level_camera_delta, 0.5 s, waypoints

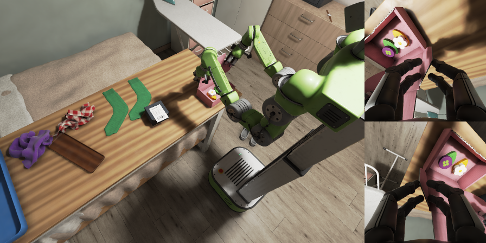R 360 864 1019, -30 95 10, -34 -1 -94, 10, tips 18 -16 147, 18 10 146, -18 12 146, -18 -11 145. L 163 866 861, -3 95 32, -99 1 -11, 15, tips 18 17 148, 18 -14 147, -18 -16 148, -18 14 147. Base. Camera 1057, 5 85 53, 100 -5 0

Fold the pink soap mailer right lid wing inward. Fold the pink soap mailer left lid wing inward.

R496501488497546507496t500503499i500500500m500497499r500500500 L513500502507454495485t500493497i500500500m500504498r500500500 B500500500
